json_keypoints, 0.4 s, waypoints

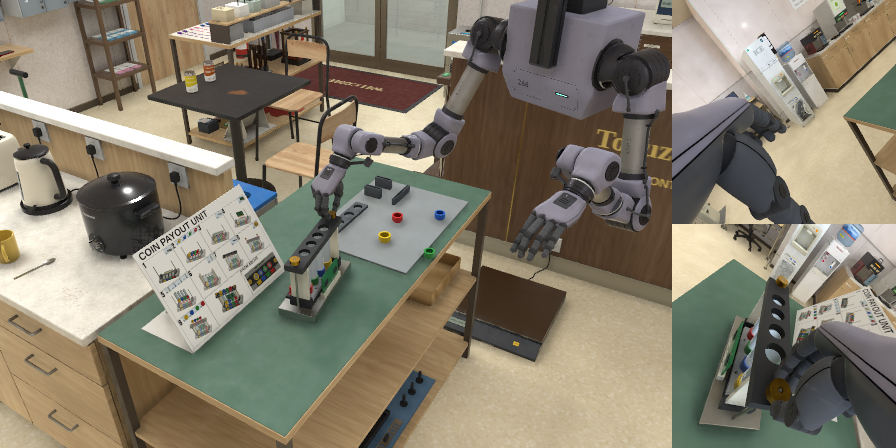R 560 -324 203, -1 1 -100, 98 19 0, 18, tips 12 31 124, 22 65 125, 5 62 124, -11 40 61, -27 38 56. L 470 293 367, 33 -3 -94, -94 -3 -33, 96, tips 15 12 123, 26 -105 124, 5 -106 125, -16 -106 122, -40 -102 103. Base. Camera 1446 896 1116, -50 -68 -53, -79 61 -3
{"right": {"points": [560.5, -324.7, 322.8, 541.2, -327.5, 202.9, 578.3, -320.5, 202.7], "thumb": [11.9, 31.0, 123.8], "index": [22.1, 65.4, 125.2], "middle": [5.0, 62.0, 124.2], "ring": [-11.4, 40.0, 60.9], "little": [-27.1, 37.5, 55.6]}, "left": {"points": [430.0, 297.4, 479.8, 415.4, 291.8, 347.4, 524.8, 294.8, 386.2], "thumb": [15.0, 12.0, 123.1], "index": [25.9, -105.4, 124.4], "middle": [5.0, -106.2, 125.3], "ring": [-16.1, -106.3, 121.7], "little": [-39.7, -102.0, 103.2]}, "base": [0.0, 0.0, 0.000]}

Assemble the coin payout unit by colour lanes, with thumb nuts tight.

{"right": {"points": [561.1, -322.4, 322.7, 550.9, -317.3, 202.7, 570.9, -328.3, 202.7], "thumb": [19.8, 62.2, 110.6], "index": [21.2, 49.3, 119.7], "middle": [5.0, 48.7, 117.8], "ring": [-11.4, 40.9, 56.9], "little": [-27.1, 38.0, 53.2]}, "left": {"points": [430.2, 297.6, 480.0, 415.8, 292.0, 347.6, 525.1, 295.0, 386.4]}, "base": [0.3, 0.0, 0.000]}
